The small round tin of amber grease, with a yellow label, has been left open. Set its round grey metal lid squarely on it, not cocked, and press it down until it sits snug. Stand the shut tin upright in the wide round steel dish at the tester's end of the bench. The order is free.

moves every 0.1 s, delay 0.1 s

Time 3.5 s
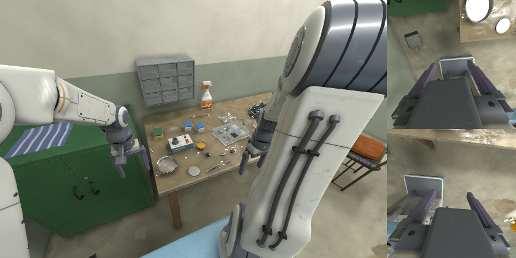C538 R558622341500600500593500537080e539506293 L445616334500600500593500536080e446510274

hold
R494503503500499500500
R485508509500498500500
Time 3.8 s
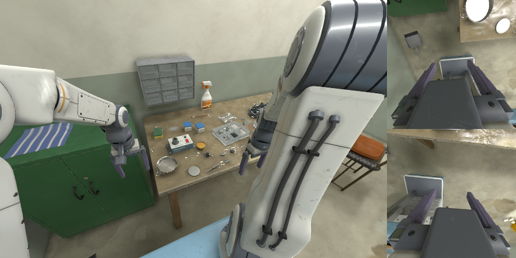C538 R558622342500600500593500537080e539506293 L445616334500600500593500536080e446510274

R472515518501496501500
R459522526501495501500
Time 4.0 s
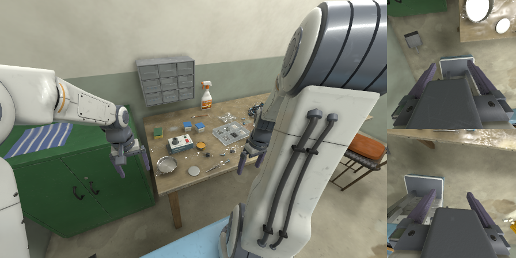C538 R553625345500600500592500539080e539507296 L445616334500600500593500536080e446510274

R450526532502494501500
R445529534502493501500
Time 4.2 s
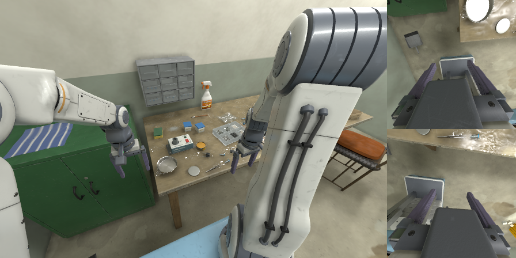C538 R547628348500600501591500541080e538508301 L445616334500600500593500536080e446510274

R444530535502493501500
R443530535502493502500
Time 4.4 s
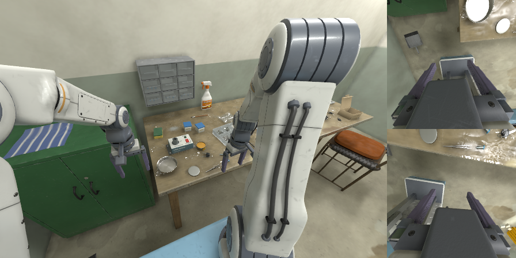C538 R539633354499600502589500545080e535511308 L445616334500600500593500536080e446510274

R443530536502493502500
R443530536502492502500
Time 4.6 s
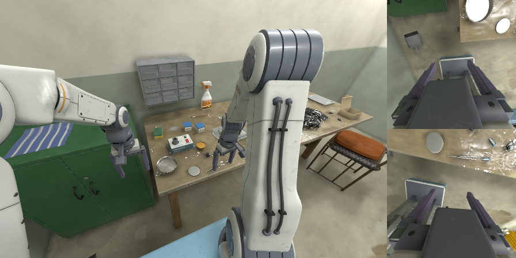C538 R530638360499600502588500548080e531514315 L445616334500600500593500536080e446510274

R443531536503492502500
R443532535503491502500
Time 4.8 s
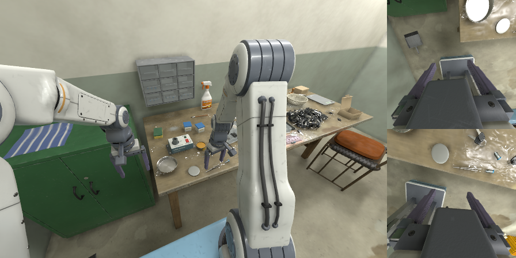C538 R521643365498600503585500552080e527518322 L445616334500600500593500536080e446510274

R446536533503492502500
R450541531502493501500
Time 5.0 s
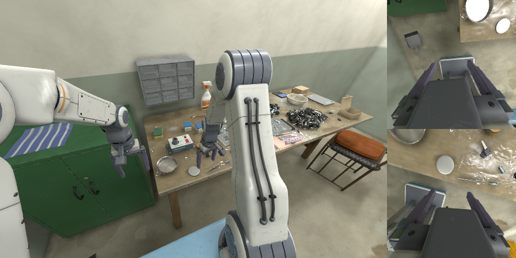C538 R512648371497600505583500556080e522523327 L445616334500600500593500536080e446510274

R461543524
R474540516
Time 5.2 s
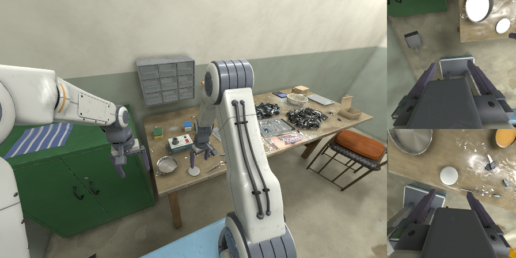C538 R503657376497600505581500559080e517530333 L445616334500600500593500536080e446510274

R486532508
R494521504
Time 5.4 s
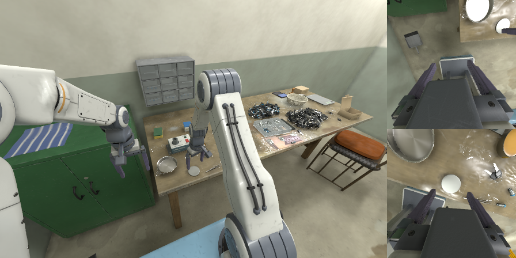C538 R502661377496600505581500559080e514535337 L445616334500600500593500536080e446510274

R498512501
R500506500
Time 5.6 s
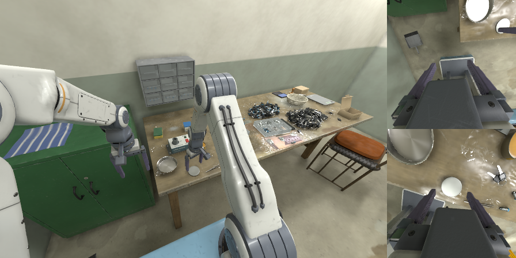C538 R501664377496600505581500559080e514537338 L445616334500600500593500536080e446510274

hold
hold
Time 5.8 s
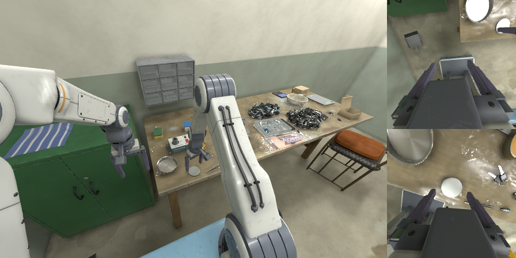C538 R501664377496600505581500559080e514537338 L445616334500600500593500536080e446510274

hold
R500502500
R500509501
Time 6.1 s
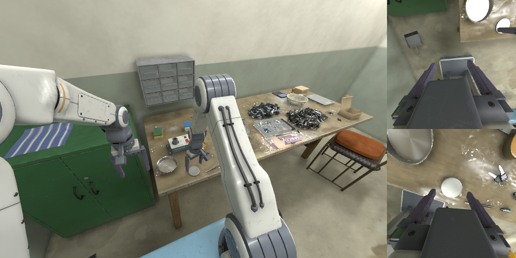C538 R501664377496600505581500559080e514537338 L445616334500600500593500536080e446510274

R500517501
R500525501
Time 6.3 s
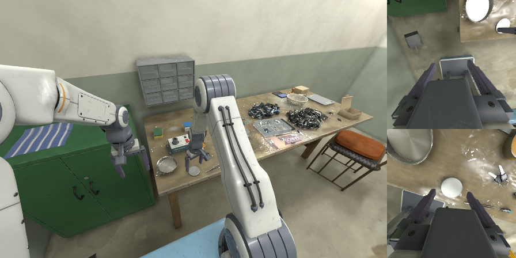C538 R501665378496600505581500559080e513539339 L445616334500600500593500536080e446510274

R500527501
R500523500
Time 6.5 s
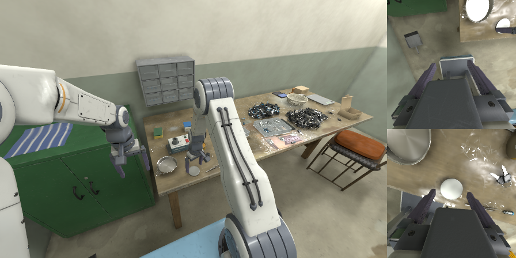C538 R501670378496600505581500559080e513542342 L445616334500600500593500536080e446510274

R500517500
R500510500
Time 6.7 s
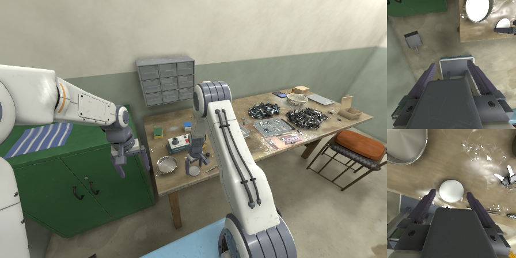C538 R501674378496600505581500559080e513544343 L445616334500600500593500536080e446510274

R500506500
hold
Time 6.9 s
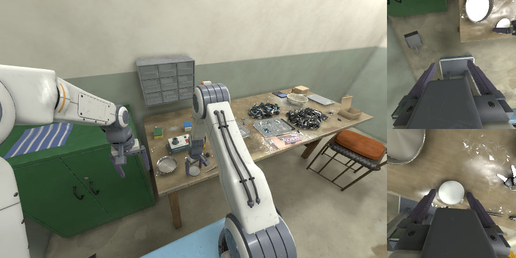C538 R501675378496600505581500559080e512545344 L445616334500600500593500536080e446510274

hold
hold
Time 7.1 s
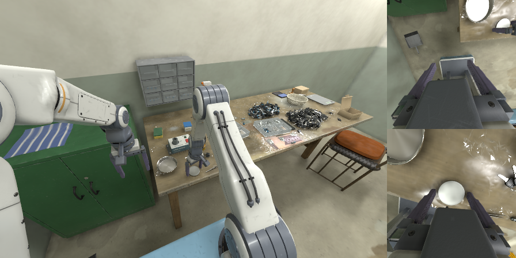C538 R501675378496600505581500559080e512545344 L445616334500600500593500536080e446510274

R500500500500500500460
R500500500500500500460
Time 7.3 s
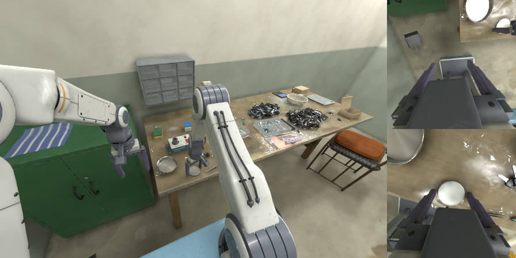C538 R501675378496600505581500559067e512546344 L445616334500600500593500536080e446510274

R500500500500500500460
R500500500500500500490
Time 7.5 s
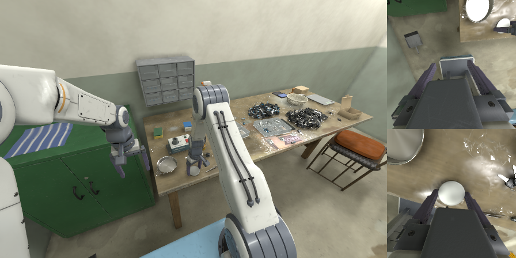C538 R501676378496600505581500559067e512546344 L445616334500600500593500536080e446510274

R500500500500500500490
R500500499500500500490
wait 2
R500500500
hold
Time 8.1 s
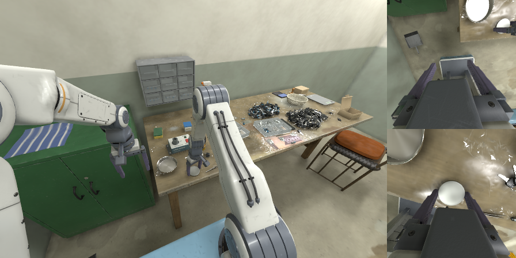C538 R501676378496600505581500559067e512545344 L445616334500600500593500536080e446510274

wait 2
R500488501
R501475505
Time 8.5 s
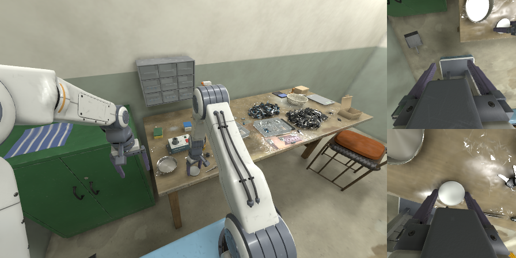C538 R501675378496600505581500559067e512545343 L445616334500600500593500536080e446510274

R505464520
R509461536
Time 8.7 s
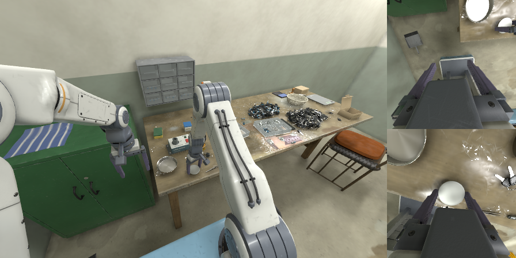C538 R501670379496600506581500559067e513542342 L445616334500600500593500536080e446510274

R513468553
R516477563
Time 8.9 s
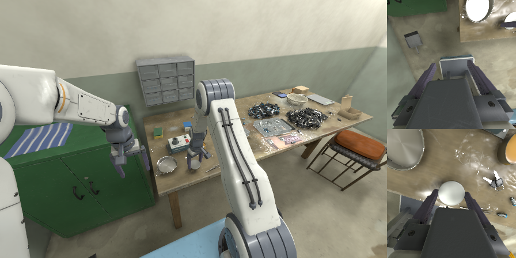C538 R503664387496600505581500559067e516541342 L445616334500600500593500536080e446510274

R517485569
R518488571
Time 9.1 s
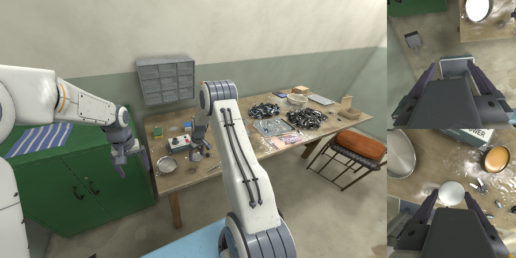C538 R506661398496600505581500559067e518544344 L445616334500600500593500536080e446510274

R518489572
R517489570
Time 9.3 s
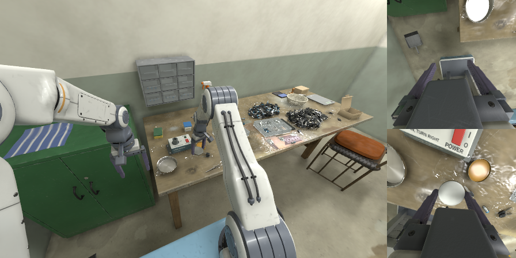C538 R509659409496600505581500559067e520551348 L445616334500600500593500536080e446510274

R515491560
R511493547
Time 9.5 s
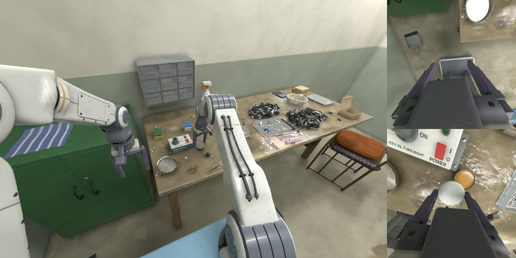C538 R511658420496600504581501559067e522560352 L445616334500600500593500536080e446510274

R507497529
R503501515
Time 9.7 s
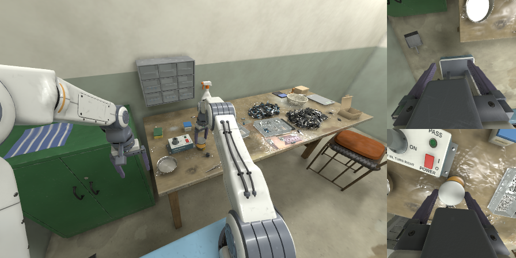C538 R513657425496600505581500559067e523567354 L445616334500600500593500536080e446510274

R501503506
hold
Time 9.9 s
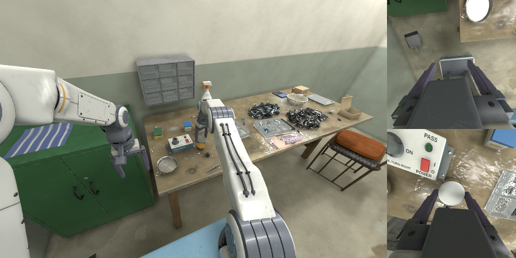C538 R513658427496600505581500559067e523569355 L445616334500600500593500536080e446510274

hold
R500501500
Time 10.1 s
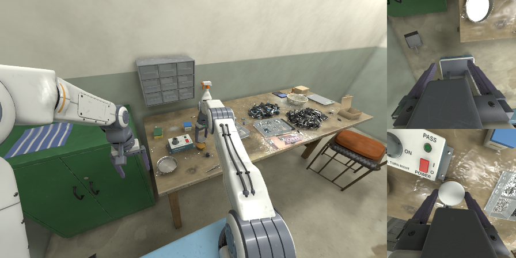C538 R513658427496600505581500559067e523569355 L445616334500600500593500536080e446510274

hold
hold
hold
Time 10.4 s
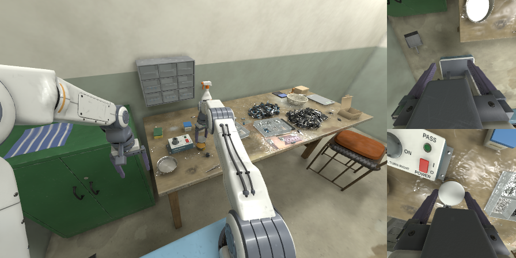C538 R513658427496600505581500559067e523569355 L445616334500600500593500536080e446510274

R500499500
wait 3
R500511499
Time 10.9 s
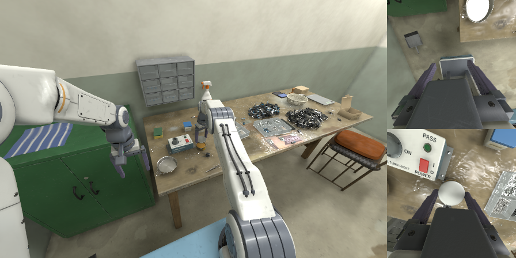C538 R513658427496600505581500559067e523569355 L445616334500600500593500536080e446510274

R500522498
R500528497
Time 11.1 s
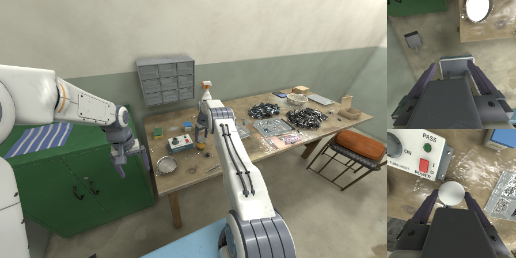C538 R513661427496600505581500559067e523571355 L445616334500600500593500536080e446510274

R500527498
R500520499
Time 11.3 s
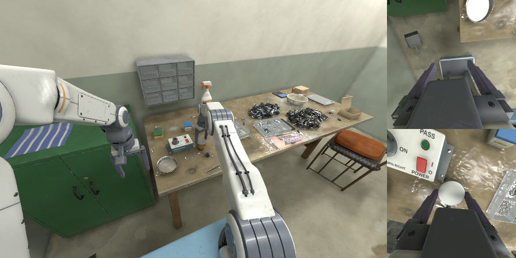C538 R513665426496600505581500559067e523573355 L445616334500600500593500536080e446510274

R500515499
R500511500
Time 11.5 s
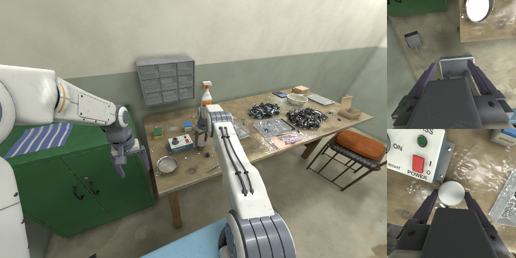C538 R513668426496600505581500559067e523575356 L445616334500600500593500536080e446510274

R500510500
R500512500
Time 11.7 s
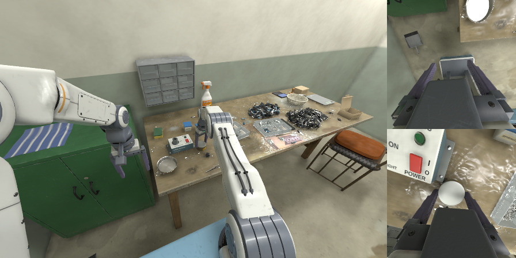C538 R513670426496600505581500559067e523576356 L445616334500600500593500536080e446510274

R500512500
R500513500
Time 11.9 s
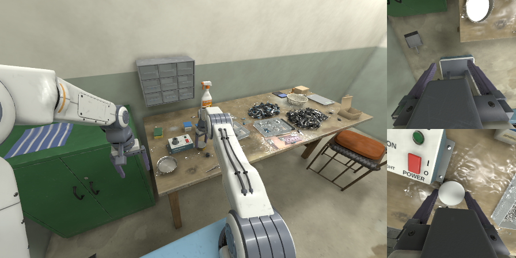C538 R513670426496600506581500559067e523577356 L445616334500600500593500536080e446510274

hold
hold
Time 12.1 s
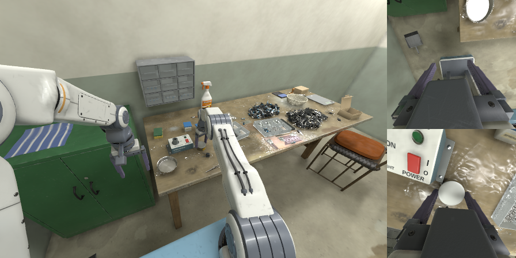C538 R513670427496600506581500559068e523577356 L445616334500600500593500536080e446510274

hold
R500505499
R500498499
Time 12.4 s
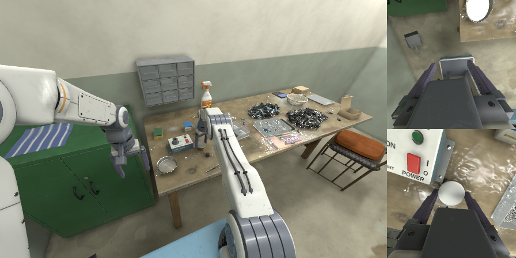C538 R513670427496600506581500559068e523577356 L445616334500600500593500536080e446510274

R500490499
R500480499
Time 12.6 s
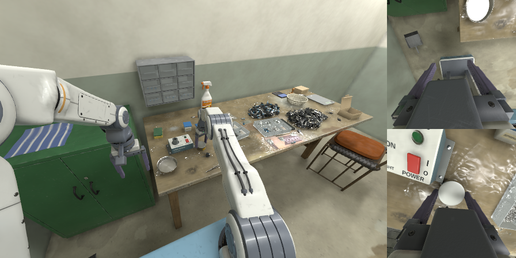C538 R513670427496600506581500559067e523576356 L445616334500600500593500536080e446511274

R499461500
R497448498
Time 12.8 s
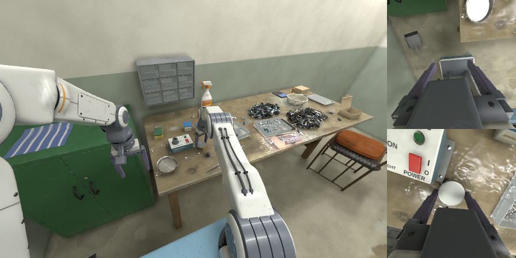C538 R513667426496600506581500559067e523572355 L445616334500600500593500536080e446510274

R486445489
R473452478
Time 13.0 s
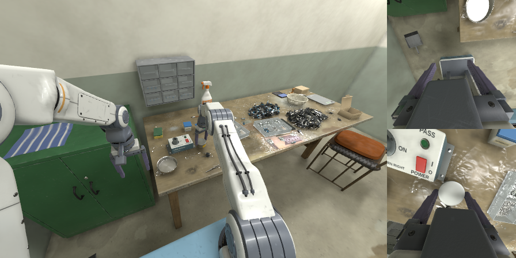C538 R513658426496600506581500559067e523565354 L445616334500600500593500536080e446510274

R459468467
R451483460
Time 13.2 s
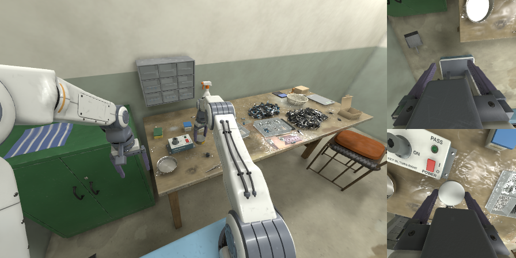C538 R508651423496600506581500559067e520557351 L445616334500600500593500536080e445510274

R446494455
R444498454
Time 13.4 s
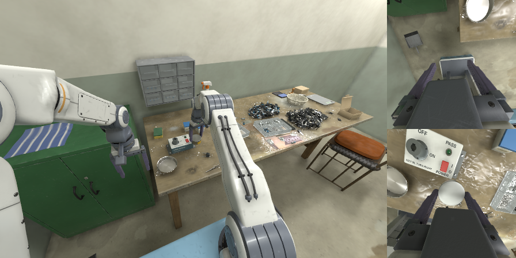C538 R500648416496600506581500559067e515551347 L445616334500600500593500536080e446510274

R444499454
R444499454
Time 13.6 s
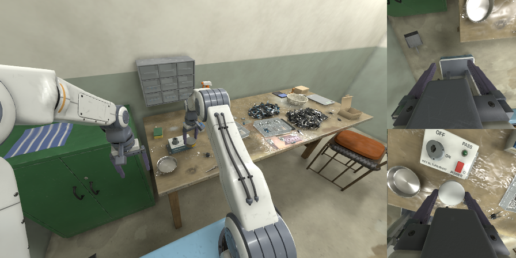C538 R489648407496600506581500559067e510546343 L445616334500600500593500536080e446510274

R444499454
R445501454
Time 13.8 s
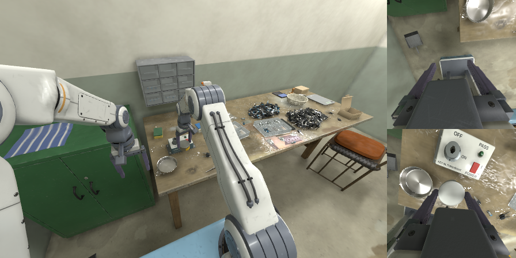C538 R480648400496600506581500559067e505543340 L445616334500600500593500536080e446510274

R447507456
R452514460
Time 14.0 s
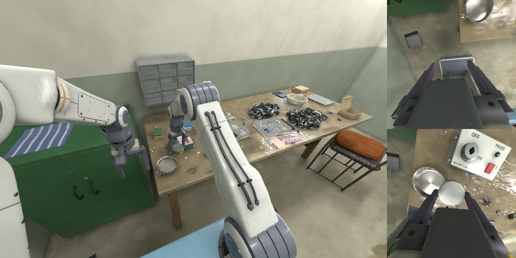C538 R471648393496600506581500559067e500541336 L445616334500600500593500536080e446510274

R465523471
R479527483
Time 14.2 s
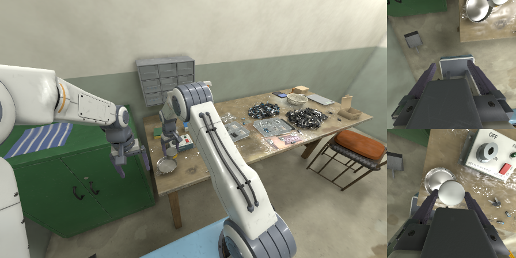C538 R464651387496600506581500559067e496542334 L445616334500600500593500536080e446510274

R491521493
R497512498
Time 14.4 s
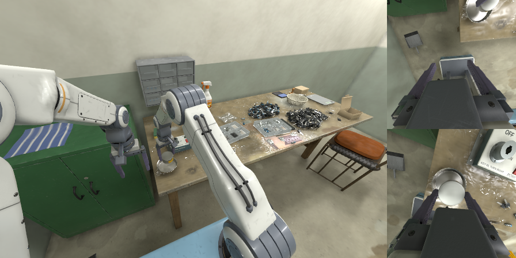C538 R462655386496600505581500559067e494544335 L445616334500600500593500536080e446510274

hold
hold
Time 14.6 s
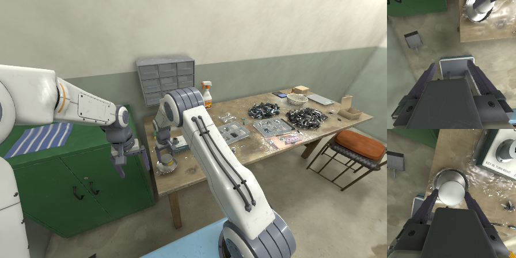C538 R462657385496600505581500559067e494545335 L445616334500600500593500536080e446510274

hold
hold
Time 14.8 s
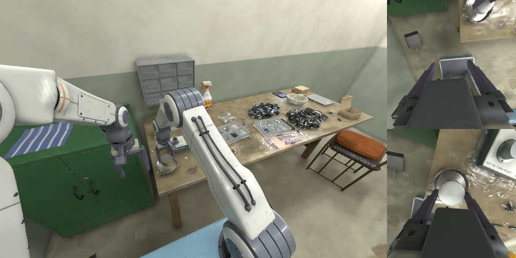C538 R462657385496600505581500559067e494545335 L445616334500600500593500536080e446510274

R500508500
R499516499
R499523499
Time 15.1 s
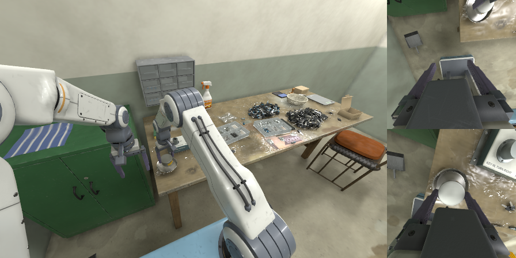C538 R462659385496600505581500559067e494546336 L445616334500600500593500536080e446510274

R499523499
R499519500
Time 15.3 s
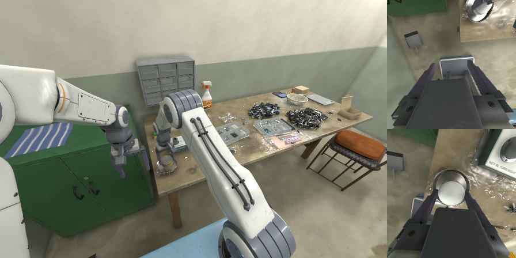C538 R462662385496600505581500559067e493548337 L445616334500600500593500536080e446510274

R500514500
R500508500
